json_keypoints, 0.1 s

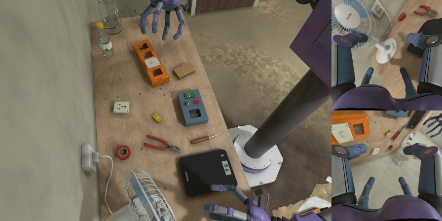R 602 -450 284, 48 61 -63, 45 45 77, 135, tips 0 -82 179, 73 0 179, 0 73 179, -73 0 179. L 709 278 131, 77 -57 -27, -60 -80 -1, 144, tips 0 82 179, 81 0 179, 0 -81 179, -81 0 179. Camera 884 282 947, -20 -46 -86, -92 39 0
{"right": {"points": [544.6, -522.8, 359.4, 567.5, -484.5, 223.7, 637.4, -415.3, 343.7], "thumb": [0.0, -81.6, 178.7], "index": [73.2, 0.0, 178.7], "middle": [0.0, 73.2, 178.7], "ring": [-73.1, 0.0, 178.7]}, "left": {"points": [616.6, 347.2, 162.6, 660.6, 212.7, 130.0, 758.3, 343.8, 131.3], "thumb": [0.0, 82.5, 179.2], "index": [80.6, 0.0, 179.1], "middle": [0.0, -80.6, 179.1], "ring": [-80.6, 0.0, 179.1]}}

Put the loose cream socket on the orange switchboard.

{"right": {"points": [568.3, -520.3, 319.6, 618.2, -457.8, 204.8, 671.1, -426.7, 335.1], "thumb": [0.0, -71.6, 178.7], "index": [70.5, 0.0, 178.7], "middle": [0.0, 70.5, 178.7], "ring": [-70.4, 0.0, 178.8]}, "left": {"points": [616.4, 347.4, 162.6, 661.3, 214.0, 130.1, 757.3, 342.8, 131.4], "thumb": [0.0, 82.5, 178.2], "index": [78.6, 0.0, 179.1], "middle": [0.0, -78.6, 179.1], "ring": [-78.6, 0.0, 179.1]}}
